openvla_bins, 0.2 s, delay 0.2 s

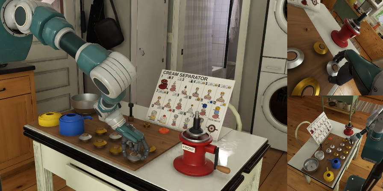R -36 232 1113, -1 97 26, 99 5 -15, 53, tips 15 13 125, 24 80 126, 6 81 126, -10 41 61, -22 40 55. Camera 1329, 2 -96 -27

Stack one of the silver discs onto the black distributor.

129 116 124 128 128 128 101 128 127 128 128 128 128 128 128 128 128 128 128 128 128 128
